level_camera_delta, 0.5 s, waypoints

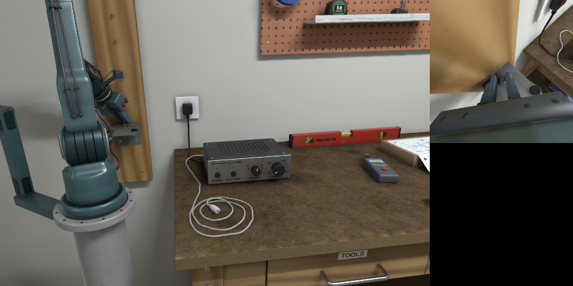R -319 263 1002, 26 77 58, 91 0 -41, 19. Camera 1271, -1 34 94, 100 3 0

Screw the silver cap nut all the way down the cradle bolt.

R500500499500430500500
